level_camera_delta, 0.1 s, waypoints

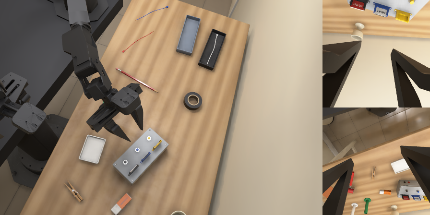R -275 610 223, -3 100 -2, 42 3 91, 66. L 11 644 222, 55 68 -49, 67 -1 74, 42. Camera 810, 11 90 42, 99 -12 0

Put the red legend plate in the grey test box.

done
